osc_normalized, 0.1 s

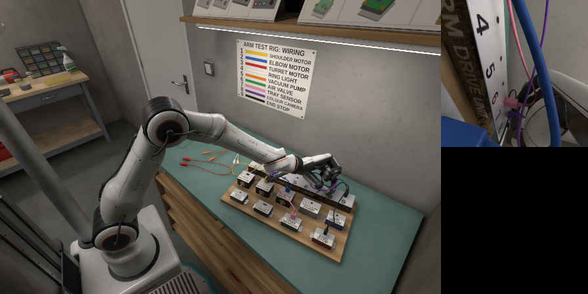R 797 -222 70, 33 -77 -55, 93 38 3, 0, tips 22 55 154, 28 81 157, 9 64 89, -14 61 80, -32 60 72. Base. Camera 159 -499 731, 38 70 -60, 85 -52 -7

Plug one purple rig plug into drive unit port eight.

[0.000, -0.005, -0.007, 0.000, 0.000, 0.000, 1.00, 0.000, 0.000, 0.000, 0.000, 0.000, 0.000, 0.000, 0.000, 0.000, 0.000, 0.000, 0.000, 0.000, 0.000, 0.000, 0.000, 0.000, 0.000]
